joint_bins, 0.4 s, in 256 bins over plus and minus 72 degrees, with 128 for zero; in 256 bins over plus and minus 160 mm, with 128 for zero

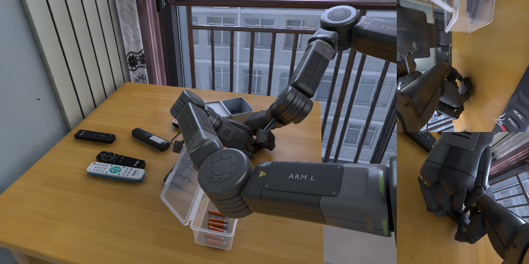R joints 104 20 -111 113 51 -93 103, 482 -82 5, -2 -24 -97, 99 -15 2, 19, tips 17 22 107, 17 70 108, 6 44 67, -10 40 59, -21 40 54. L joints 81 10 -72 53 117 -104 -157, 492 -19 13, -11 -64 -76, 98 -18 1, 17, tips 13 -25 124, 14 -69 125, 7 -45 62, -10 -43 56, -22 -42 51. Torso joints 170. Base. Camera 174 596 573, 51 -64 -58, -81 -59 -5

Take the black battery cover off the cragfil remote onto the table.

130 129 130 129 130 127 127 12 128 129 128 128 128 128 128 128 126 128 129 126 128 128 127 127 128 128 127 127 128 127 6 126 128 128 128 129 127 128 128 128 128 128 128 128 128 128 128 128 128 128
